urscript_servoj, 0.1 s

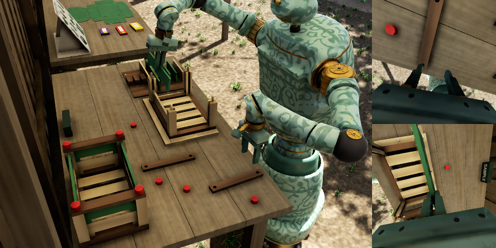R joints 136 35 -110 88 -104 101 108, 591 -198 235, 19 0 -98, 98 -1 19, 7. L joints 93 60 -80 129 124 -115 110, 418 240 66, 0 0 -100, 6 -100 0, 54. Torso joints 217. Base. Camera 982 1010 869, -31 -75 -59, -92 39 0
servoj([2.3712, 0.6047, -1.9176, 1.5313, -1.8095, 1.7588, 1.8934]) # right
rq_move(239) # right
servoj([1.6266, 1.0425, -1.4044, 2.2500, 2.1645, -2.0003, 1.9226]) # left
rq_move(129) # left
set_torso([0.217])
set_base([0.000, 0.000, 0.0000])

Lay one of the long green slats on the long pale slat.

servoj([2.3726, 0.6079, -1.9172, 1.5347, -1.8096, 1.7587, 1.8939]) # right
rq_move(255) # right
servoj([1.6284, 1.0417, -1.4052, 2.2529, 2.1649, -2.0013, 1.9268]) # left
set_base([0.006, 0.031, -0.0346])
